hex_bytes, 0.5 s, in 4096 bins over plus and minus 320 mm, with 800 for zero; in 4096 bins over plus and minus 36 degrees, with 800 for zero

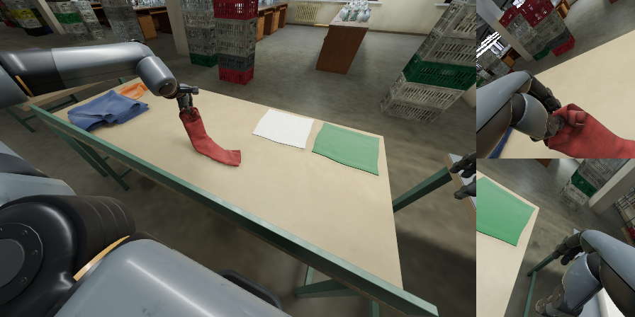R 529 314 210, 0 100 0, 69 0 72, 70, tips 17 4 123, 27 90 125, 6 90 124, -16 90 121. L -199 339 573, -1 98 18, 5 18 -98, 0, tips 17 -39 123, 24 -56 125, 6 -55 125, -13 -48 121. Base. Head 24 48. Camera 1314, 0 74 67, 100 0 0

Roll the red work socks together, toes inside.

8008008008008008004558008008008008008008008008008008008007B976D91880E7BC674FFF800800800800800800800800800800800800800800800800800
